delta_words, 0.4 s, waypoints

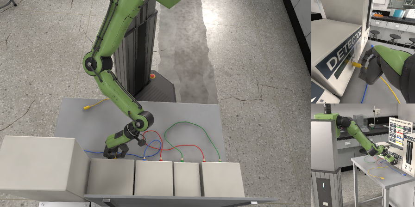R -87 970 244, -3 89 -46, -100 -2 2, 0, tips 19 37 105, 22 53 108, 6 44 63, -10 43 56. Base. Camera 1008, 8 88 46, 100 -9 0

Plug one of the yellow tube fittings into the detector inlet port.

R up 3 away 1 tipaway 0t499496502i496506499m500499507r500498505 B500500501
